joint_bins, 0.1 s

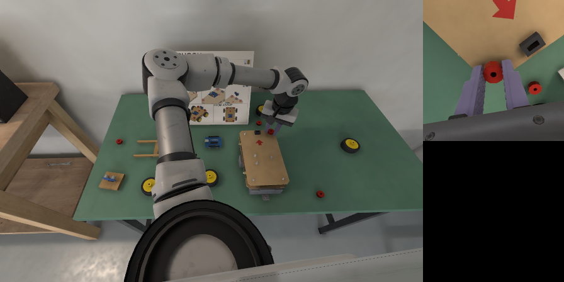R joints -13 102 104 102 81 75 -54, 653 -297 84, 1 1 -100, 53 85 1, 21. Torso joints 652. Base. Head -7 54. Camera 242 -9 634, 58 -7 -81, -13 -99 0

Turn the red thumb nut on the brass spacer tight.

129 127 127 127 129 131 169 31 128 128 128 128 128 128
